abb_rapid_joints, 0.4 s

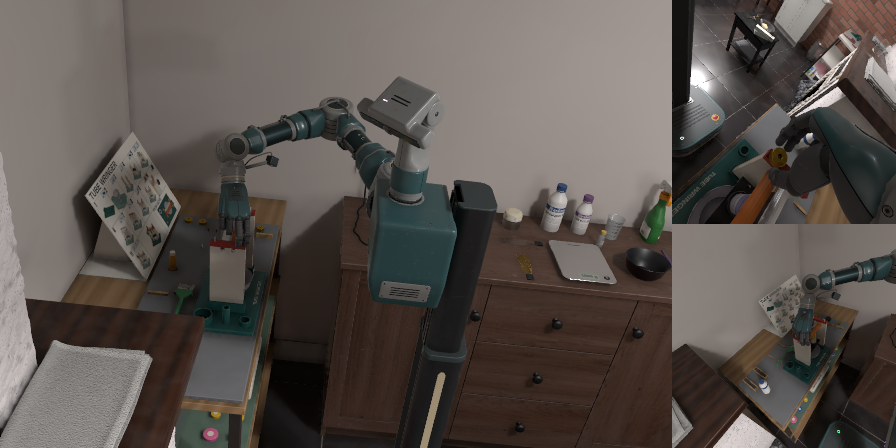R joints 104 66 -106 109 128 -71 -70, 421 -176 260, -1 -2 -100, -27 96 -1, 30, tips 15 25 125, 24 69 125, 6 69 125, -10 40 66, -21 39 60. Torso joints 713. Base. Camera 209 1233 1194, -1 -85 -52, -99 -5 10
MoveAbsJ [103.7,65.5,-106.1,109.1,128.3,-70.7,-70.3], vmax, fine, tool0;
g_MoveTo 29.5;
Set_thumb [15.0,24.7,124.6];
Set_index [23.5,69.4,125.3];
Set_middle [6.2,69.1,125.2];
Set_ring [-9.7,40.5,65.8];
Set_little [-21.3,39.1,59.6];
Set_torso [713.4];
Set_base [0.0,0.0,0.0];

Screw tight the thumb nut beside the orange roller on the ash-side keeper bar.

MoveAbsJ [100.9,50.1,-104.7,98.2,130.4,-96.6,-109.8], vmax, fine, tool0;
g_MoveTo 29.4;
Set_thumb [14.8,24.8,124.6];
Set_middle [6.2,68.8,125.1];
Set_ring [-9.7,40.6,65.2];
Set_little [-21.0,39.5,59.3];
Set_torso [715.1];
